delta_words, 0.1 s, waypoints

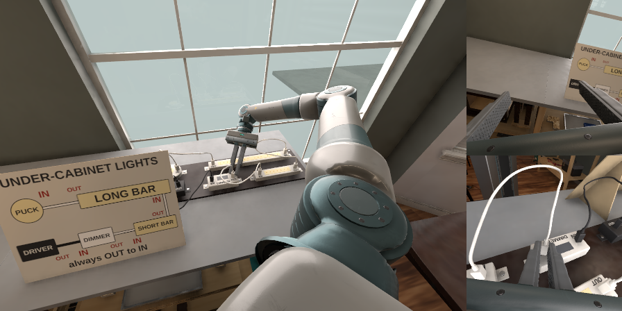R 3 507 488, -24 55 -80, -96 0 30, 13. L -615 293 -185, -23 35 91, 88 -32 35, 128. Base. Head -50 41. Camera 568, 0 65 76, 100 0 0

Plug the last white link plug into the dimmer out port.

R left 1 tipaway 0 open 13 L right 0 tipaway 0 B500501500
